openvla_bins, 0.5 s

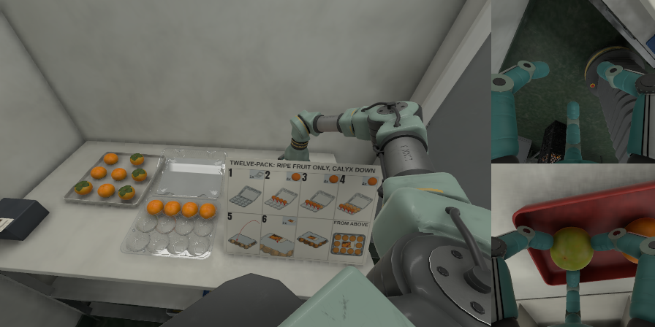R 193 45 845, 0 74 67, 74 45 -50, 47, tips 0 -34 134, 27 15 133, -26 15 133. L -567 316 380, 0 74 67, 45 -60 66, 66, tips 0 41 146, 35 -21 146, -35 -20 146. Base. Head -33 42. Camera 630, 0 -74 -67

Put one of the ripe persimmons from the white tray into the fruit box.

126 95 98 128 127 128 98 128 128 129 130 130 131 125 130 130 128 128 128 128 128 128 119 128 128 128 128 128 128 128 128 128 128 128 128 128 128
